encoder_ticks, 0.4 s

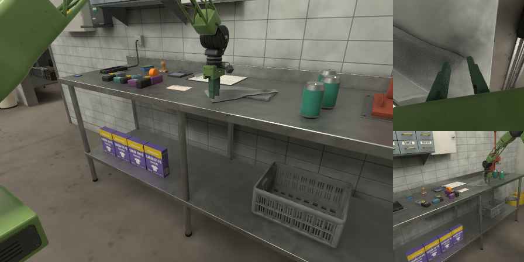R joints 4 46 90 0 44 83, 939 -62 906, 0 0 -100, -100 -5 0, 36. Torso joints 620. Camera 81 -566 1210, 74 52 -42, 56 -83 -3
2094,2571,3071,2049,2552,2990,36,620

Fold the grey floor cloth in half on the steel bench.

2092,2588,3078,2049,2529,3000,24,620
